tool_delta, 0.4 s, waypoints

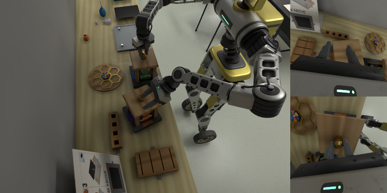R -14 770 782, 0 100 0, 85 0 52, 28. L -7 716 433, -69 71 -13, -19 0 98, 50. Base. Camera 972, -1 84 54, 100 1 0

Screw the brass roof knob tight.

R500500500500500559497 L500500500
